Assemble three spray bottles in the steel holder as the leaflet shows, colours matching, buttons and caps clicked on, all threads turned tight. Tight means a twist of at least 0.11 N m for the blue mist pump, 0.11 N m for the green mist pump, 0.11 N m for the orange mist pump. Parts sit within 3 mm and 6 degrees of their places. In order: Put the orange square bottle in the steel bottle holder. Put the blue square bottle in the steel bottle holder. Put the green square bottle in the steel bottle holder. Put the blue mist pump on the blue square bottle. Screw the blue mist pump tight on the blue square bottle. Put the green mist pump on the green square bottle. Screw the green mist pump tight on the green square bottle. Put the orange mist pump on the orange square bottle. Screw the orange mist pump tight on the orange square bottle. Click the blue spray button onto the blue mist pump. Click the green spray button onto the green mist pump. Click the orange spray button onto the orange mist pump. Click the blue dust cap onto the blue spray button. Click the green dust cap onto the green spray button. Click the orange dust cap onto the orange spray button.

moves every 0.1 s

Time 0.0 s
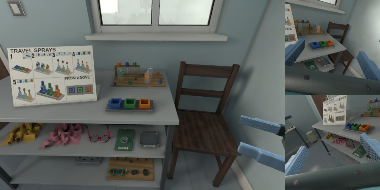C532 R552555307417506556556516581110e580613237 L414537303563508577577496437110e393602233 E495532

hold
E490502
E465508
E432515
E402521
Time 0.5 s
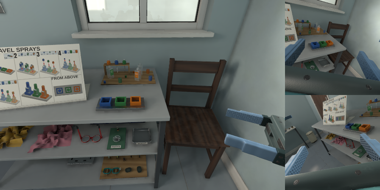C533 R543554313412506546547516587110e579613247 L407537293554508584584496446110e393601222 E488534

E388524
E394522
E419517
hold
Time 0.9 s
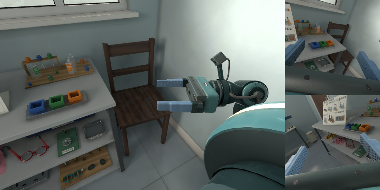C539 R503552325400506504505516599110e564611281 L389535250514508599599496487110e407599179 E463539

hold
hold
hold
hold
hold
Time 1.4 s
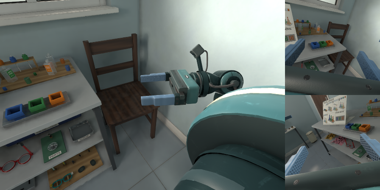C540 R496552326400506497498516599110e560611286 L388535242506508600600496494110e411599173 E459540

hold
R501496501
R502491502
R504483504
R505476505
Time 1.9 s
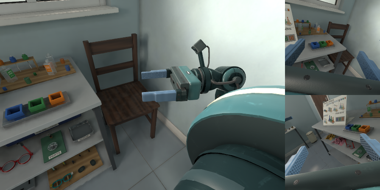C540 R497548327400506497498516599110e562609290 L388535242506508600600496494110e411599173 E459540

R507469506
R508464507
R509459508
R509457509
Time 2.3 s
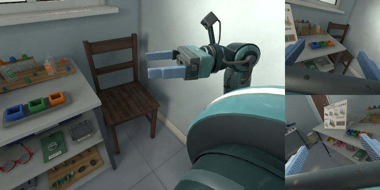C540 R500534329400507496498516599110e568601307 L388535242506508600600496494110e411599173 E459540

R510456509
R510457509
R509459508
R508462508
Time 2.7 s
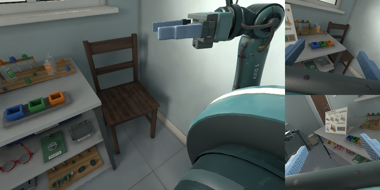C540 R504518333400507496498516599110e575585322 L388535242506508600600496494110e411599173 E459540

R507467507
R506472506
R504479504
R503487502
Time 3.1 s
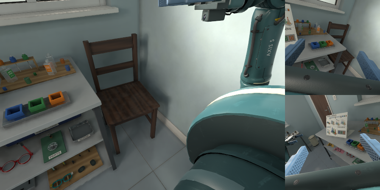C540 R507504335400507496498516599110e579573328 L388535242506508600600496494110e411599173 E459540

R502494501
hold
hold
hold
B500499501
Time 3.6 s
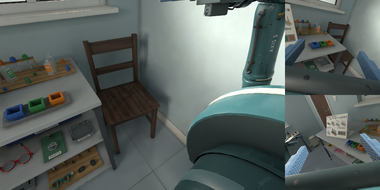C540 R508502336400506497498516599110e580571329 L388535242506508600600496494110e411599173 E459540

B501497506
B502493513
B503489520
B505485526
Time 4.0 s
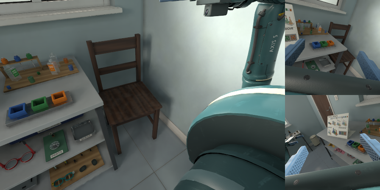C540 R508502336400506497498516599110e580572329 L388535242506508600600496494110e411599173 E459540

B506481533
B507477539
R500500501 B508475544
B509472549
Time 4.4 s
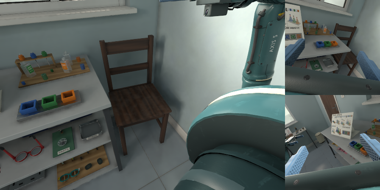C539 R508502336400506497498516599110e580571329 L387535241506508600600496494110e411599173 E459540

B510469555
B511467559
B511465562
B512464565
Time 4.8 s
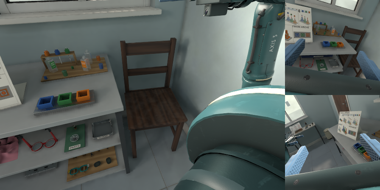C540 R508502336400506497498516599110e580571329 L388535241506508600600496494110e411599173 E459540

B513462567
B514461569
B513461570
B513461571
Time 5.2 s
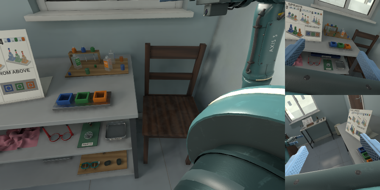C540 R508502336400506496498516599110e578571333 L388535241506508600600496494110e413599172 E459540

B513461569
B513462568
B513462567
B512464564
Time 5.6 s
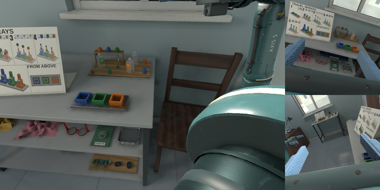C540 R508502336400506496498516599110e580571329 L387535241506508600600496494110e411599173 E459540

B512466561
B511468557
B510470553
B508473549
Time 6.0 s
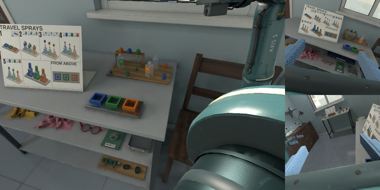C540 R508502336400506496498516599110e580571329 L388535241506508600600496494110e411599173 E459540

B507476543
B506479537
B506482531
B504486524
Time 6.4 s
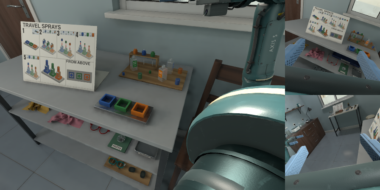C540 R508502336400506496498516599110e579571330 L387535241506508600600496494110e412599173 E459540

B503490517
R500500499 B502494511
hold
hold
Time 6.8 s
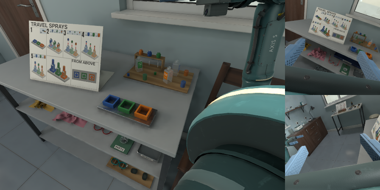C540 R508502336400506496498516599110e580571328 L388535241506508600600496494110e411599173 E459540

hold
hold
hold
hold
R498500501
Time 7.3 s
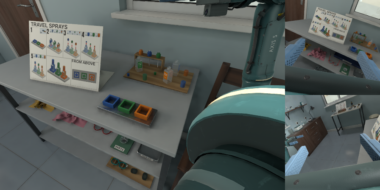C540 R507502336400506497498516599110e580572329 L388535242506508600600496494110e411599173 E459540

R496500501500499499500
R493499502
R490499503501498498500e499493505
R487500505501498497500e499491506
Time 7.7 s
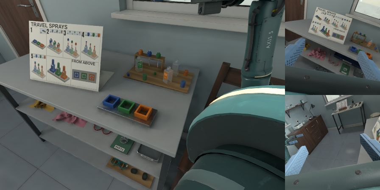C540 R504502337401509494496516599110e580570330 L387535242506508600600496494110e411599173 E459540

R485501507501498496500e501489506
R483502508500498496500e501487506
R481503509500498496500e501485506
R480505511501499495500e501484506
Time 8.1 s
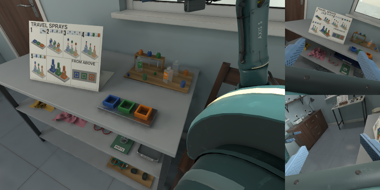C540 R496503340401515492494516599110e580564332 L388535242506508600600496494110e411599173 E459540

R479507513501499494500e504482505
R479510516500500494500e504481504
R479513518500501493500e503481504
R481516521501503492500e505480502
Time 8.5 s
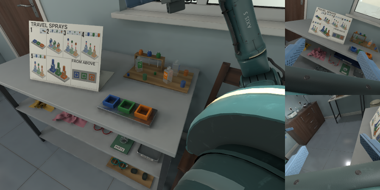C540 R487508347403525492496515599110e582556334 L388535242506508600600496494110e411599173 E459540

R484518525501504492500e506479501
R488521528501505492500e507479499
R492525532501506492500e510480496
R497527534501508492500e510480495
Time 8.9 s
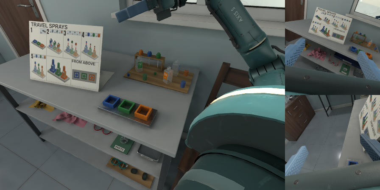C540 R483516358406535499504514599110e585547334 L388535242506508600600496494110e411599173 E459540

R502529537500509491500e510481495
R508530539500510491500e511481494
R515532540501511492500e512482490
R522534540501511492500e513485488
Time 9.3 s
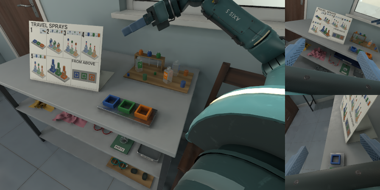C540 R487530376413547514521512597110e589540331 L388535242506508600600496494110e411599173 E459540

R528534539501512492500e512485488
R533533538501512492500e512486489
R537532535501512492500e511490487 Le498501499
R539530532501511493500e512492488
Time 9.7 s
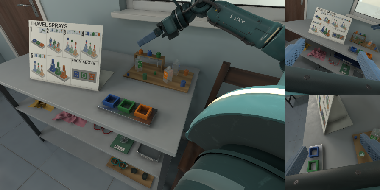C540 R501543392422556528538507592110e594534326 L388534242506508600600496494110e410599173 E459540

R541529528500511493500e512494487
R541530524499511493500e510495488
R540527521500510494500e509497489
R537524517500508495500e508497489
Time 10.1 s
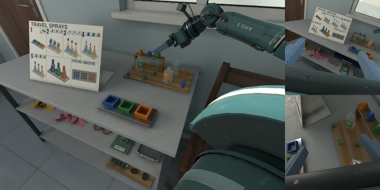C540 R518555402432563539552503585110e598532321 L387535242506508600600496494110e411599173 E459540

R534521513500507496500e508497489
R529518509500506496500e506500492
R524513507500506497500
R518511505499504498500
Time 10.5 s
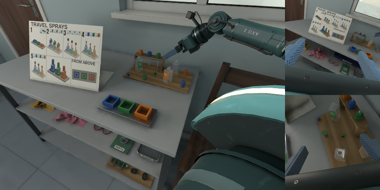C540 R530562406439565544559501580110e601531317 L388535242506508600600496494110e411599173 E459540

R512507503499502498500
R505504502500501499500
hold
hold
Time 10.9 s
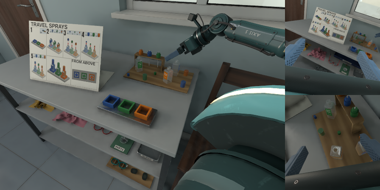C540 R532564406440566545560501580110e601531316 L388535242506508600600496494110e411599173 E459540

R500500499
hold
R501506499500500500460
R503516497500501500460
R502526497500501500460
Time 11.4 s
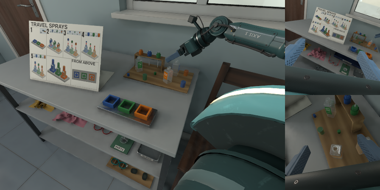C540 R533567406440566545561501579095e602531315 L388535242506508600600496494110e411599173 E459540

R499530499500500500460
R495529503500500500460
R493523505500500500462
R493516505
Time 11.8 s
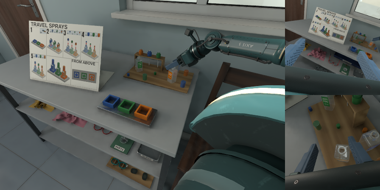C540 R531578406440566545561501579059e601531317 L388535242506508600600496494110e411599173 E459540

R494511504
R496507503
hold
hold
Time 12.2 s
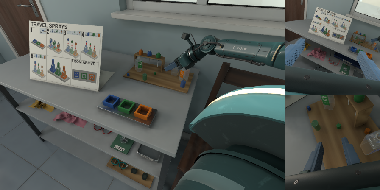C540 R529581408440566545561501579039e600533319 L388535242506508600600496494110e411599173 E459540

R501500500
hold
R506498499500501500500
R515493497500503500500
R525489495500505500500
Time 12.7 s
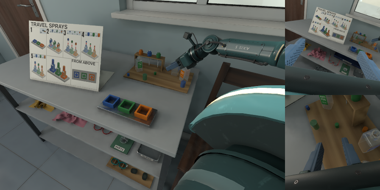C540 R532580407441566547562500578039e601531317 L388535242506508600600496494110e411599173 E459540

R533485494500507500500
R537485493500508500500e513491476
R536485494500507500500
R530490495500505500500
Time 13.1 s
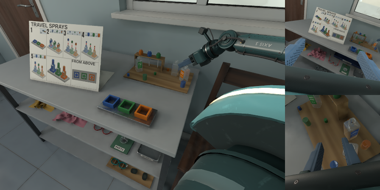C540 R545575405446566552569500572039e606528308 L388535242506508600600496494110e411599173 E459540

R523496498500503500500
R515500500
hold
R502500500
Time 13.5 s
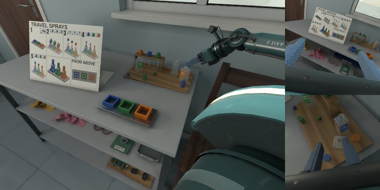C540 R554573404448566554572501569039e607527305 L388535242506508600600496494110e411599173 E459540

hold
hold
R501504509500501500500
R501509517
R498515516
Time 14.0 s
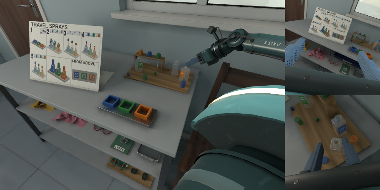C540 R554575407448566554573501569039e606528307 L388535242506508600600496494110e411599173 E459540

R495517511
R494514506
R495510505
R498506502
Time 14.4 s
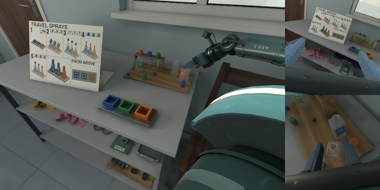C540 R552581411448566554573501569039e604530312 L388535242506508600600496494110e411599173 E459540

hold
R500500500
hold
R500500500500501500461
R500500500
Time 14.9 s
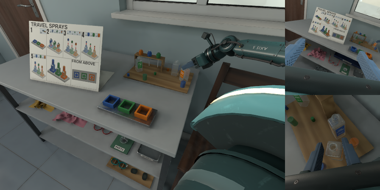C540 R552582411449566554573501568035e604530312 L388535242506508600600496494110e411599173 E459540

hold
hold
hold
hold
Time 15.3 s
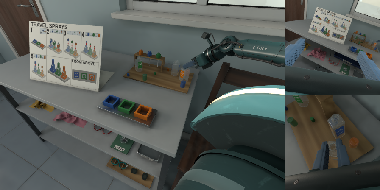C540 R552581411449566555573500568017e604530312 L388535242506508600600496494110e411599173 E459540

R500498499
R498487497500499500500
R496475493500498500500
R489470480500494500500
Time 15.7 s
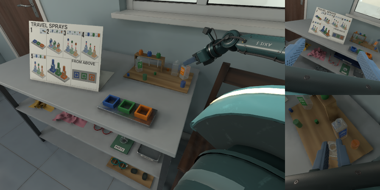C540 R551575409448566554572500570017e605529310 L388535242506508600600496494110e411599173 E459540

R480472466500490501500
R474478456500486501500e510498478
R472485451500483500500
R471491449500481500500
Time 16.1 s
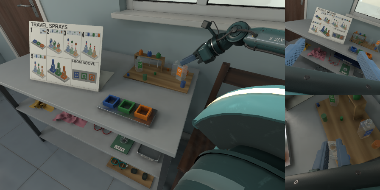C540 R540567390438566542556500583017e608527302 L388535242506508600600496494110e411599173 E459540

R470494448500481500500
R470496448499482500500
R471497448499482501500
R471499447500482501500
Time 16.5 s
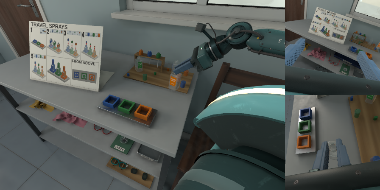C540 R528565369429566525533500594017e611526295 L388535242506508600600496494110e411599173 E459540

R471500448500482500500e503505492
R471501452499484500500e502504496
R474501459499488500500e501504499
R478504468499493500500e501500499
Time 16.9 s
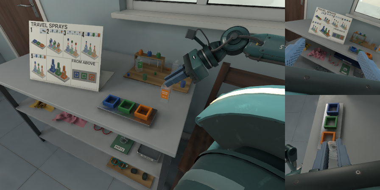C540 R516565350426566510514500599017e612528293 L388535242506508600600496494110e411599173 E459540

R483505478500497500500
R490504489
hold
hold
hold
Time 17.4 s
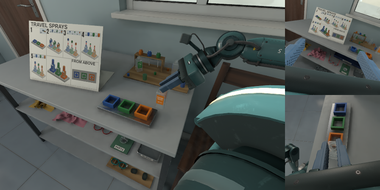C540 R513566346426566509513500599017e611527293 L388535242506508600600496494110e411599173 E459540

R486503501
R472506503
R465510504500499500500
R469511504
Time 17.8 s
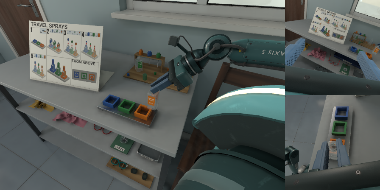C540 R504569347426566509512501599017e608527303 L388535242506508600600496494110e411599173 E459540

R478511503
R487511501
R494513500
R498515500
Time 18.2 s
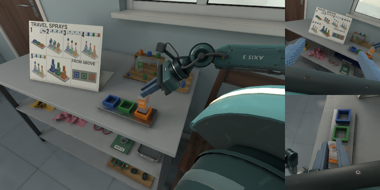C540 R497574348426566509512501599017e605528310 L388535242506508600600496494110e411599173 E459540

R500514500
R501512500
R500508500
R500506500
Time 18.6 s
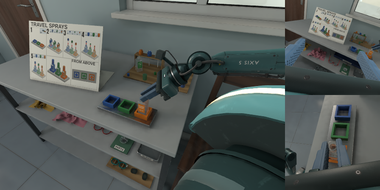C540 R497579348426566509512500599017e604528311 L388535242506508600600496494110e411599173 E459540

hold
hold
R501501500500500500538
hold
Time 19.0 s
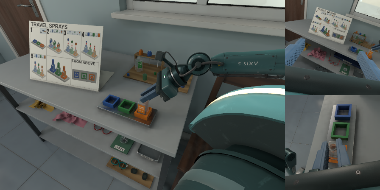C540 R497580348426566509512500599020e604528311 L388535242506508600600496494110e411599173 E459540

hold
hold
hold
hold
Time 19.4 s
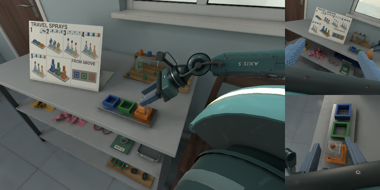C540 R497580348426566509512500599055e604528311 L388535242506508600600496494110e411599173 E459540

R500498501
R504489503
R509480508499502499500
R517481521497510495500
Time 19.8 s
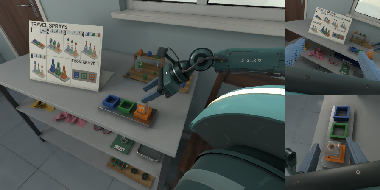C540 R499575349426567509513501599055e605527310 L388535242506508600600496494110e411599173 E459540

R523487535495520492500
R525494542494528490500e497497504
R524498543494533489500
R524501543496536490500
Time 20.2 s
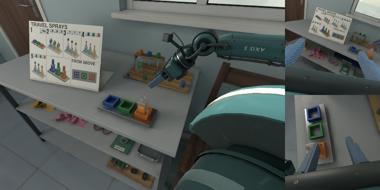C540 R508572365442577527547505588055e604526311 L387535242506508600600496494110e411599173 E459540

R524502542498537491500
R524502541500537493500
R524502542502537495500
R524502541504537496500
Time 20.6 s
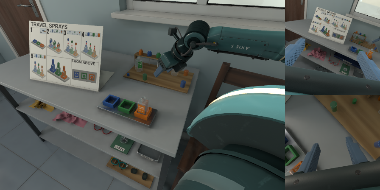C540 R517572380467582547582500557055e600528318 L388535242506508600600496494110e411599173 E459540

R524502540506537497500
R524502540508537498500
R524502540510536499500
R524502539513535499500
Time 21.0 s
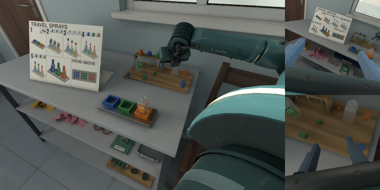C540 R529573399503577564600495501055e593537328 L388535242506508600600496494110e411599173 E459540

R524502539514534500500
R523504538514529500500
R521505536513523500500
R516507530509513500500
